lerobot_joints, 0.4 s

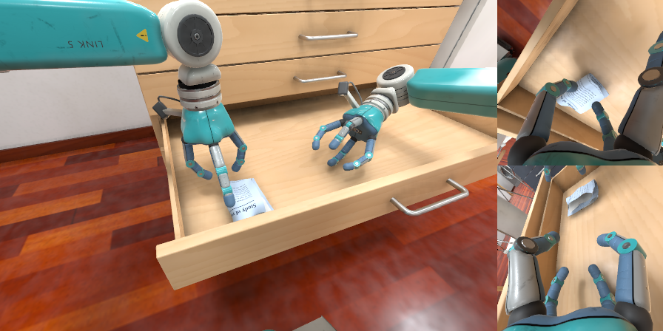R joints 37 52 -15 72 112 -93 63, 443 -320 333, -27 84 -47, 27 -40 -87, 59, tips 0 -45 123, 40 0 123, 0 27 123, -35 0 123. L joints 92 11 -74 75 -112 83 82, 463 -77 347, -7 -5 -100, 100 0 -7, 126, tips 0 102 103, 14 0 124, 0 -96 108, -35 0 124. Torso joints 17. Camera 164 -29 606, 72 -27 -64, -34 -94 0
{"right_j1.pos": 36.7, "right_j2.pos": 52.0, "right_j3.pos": -15.1, "right_j4.pos": 72.0, "right_j5.pos": 112.5, "right_j6.pos": -93.5, "right_j7.pos": 63.5, "right_grip.pos": 46, "right_thumb_x.pos": 0.0, "right_thumb_y.pos": -44.9, "right_thumb_z.pos": 123.1, "right_index_x.pos": 39.6, "right_index_y.pos": 0.0, "right_index_z.pos": 123.2, "right_middle_x.pos": 0.0, "right_middle_y.pos": 27.1, "right_middle_z.pos": 123.4, "right_ring_x.pos": -34.7, "right_ring_y.pos": 0.0, "right_ring_z.pos": 123.4, "left_j1.pos": 92.2, "left_j2.pos": 11.5, "left_j3.pos": -73.6, "left_j4.pos": 75.2, "left_j5.pos": -111.6, "left_j6.pos": 83.0, "left_j7.pos": 82.1, "left_grip.pos": 100, "left_thumb_x.pos": 0.0, "left_thumb_y.pos": 101.8, "left_thumb_z.pos": 102.7, "left_index_x.pos": 14.1, "left_index_y.pos": 0.0, "left_index_z.pos": 123.7, "left_middle_x.pos": 0.0, "left_middle_y.pos": -95.8, "left_middle_z.pos": 108.1, "left_ring_x.pos": -35.4, "left_ring_y.pos": 0.0, "left_ring_z.pos": 123.6, "t1.pos": 16.5}

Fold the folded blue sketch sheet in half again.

{"right_j1.pos": 34.1, "right_j2.pos": 58.3, "right_j3.pos": -9.7, "right_j4.pos": 83.8, "right_j5.pos": 117.9, "right_j6.pos": -94.3, "right_j7.pos": 73.2, "right_grip.pos": 100, "right_thumb_x.pos": 0.0, "right_thumb_y.pos": -72.1, "right_thumb_z.pos": 123.4, "right_index_x.pos": 72.6, "right_index_y.pos": 0.0, "right_index_z.pos": 123.5, "right_middle_x.pos": 0.0, "right_middle_y.pos": 72.7, "right_middle_z.pos": 123.2, "right_ring_x.pos": -72.4, "right_ring_y.pos": 0.0, "right_ring_z.pos": 123.5, "left_j1.pos": 96.5, "left_j2.pos": 16.0, "left_j3.pos": -69.3, "left_j4.pos": 85.7, "left_j5.pos": -107.2, "left_j6.pos": 90.1, "left_j7.pos": 87.7, "left_grip.pos": 100, "left_thumb_x.pos": 0.0, "left_thumb_y.pos": 73.0, "left_thumb_z.pos": 122.8, "left_index_x.pos": 94.1, "left_index_y.pos": 0.0, "left_index_z.pos": 110.2, "left_middle_x.pos": 0.0, "left_middle_y.pos": -73.0, "left_middle_z.pos": 123.0, "left_ring_x.pos": -91.9, "left_ring_y.pos": 0.0, "left_ring_z.pos": 111.6, "t1.pos": 16.7}
